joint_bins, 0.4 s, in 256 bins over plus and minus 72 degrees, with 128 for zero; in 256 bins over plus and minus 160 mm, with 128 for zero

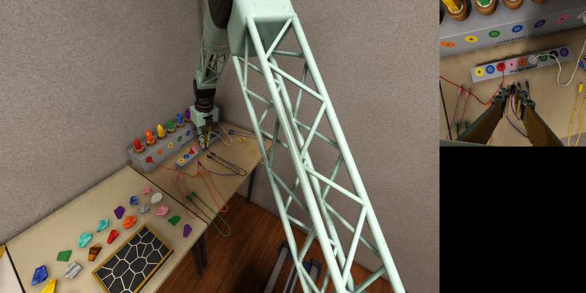R joints -17 46 92 3 37 -15, 866 266 131, 8 5 -99, 51 -86 0, 11. Torso joints 155. Base. Head -2 40. Camera 65 207 775, 77 -3 -64, -4 -100 0

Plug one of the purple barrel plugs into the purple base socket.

128 127 127 128 130 128 0 128 128 128 128 128 128
